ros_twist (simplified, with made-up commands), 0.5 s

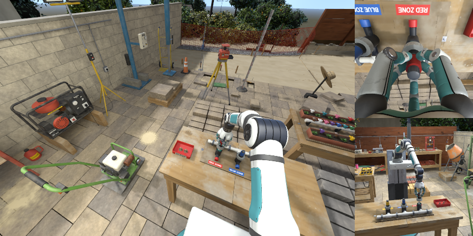R 695 137 163, 0 1 -100, 81 58 0, 23, tips 0 -20 145, 19 -6 146, 11 16 145, -11 16 145, -18 -6 146. Base. Camera 21 219 982, 67 28 -69, 39 -92 0

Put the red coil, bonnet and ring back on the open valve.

twist: {linear: {x: 0.003, y: -0.003, z: 0.000}, angular: {x: 0.00, y: 0.00, z: 0.00}}
gripper: {position: 0.008}
thumb: {thumb_x: 0.000, thumb_y: 0.000, thumb_z: 0.000}
index: {index_x: -0.002, index_y: -0.002, index_z: -0.002}
middle: {middle_x: 0.000, middle_y: 0.000, middle_z: 0.000}
ring: {ring_x: -0.002, ring_y: -0.002, ring_z: 0.002}
little: {little_x: 0.000, little_y: 0.004, little_z: -0.002}
cmd_vel: {linear: {x: 0.000, y: 0.000}, angular: {z: 0.000}}
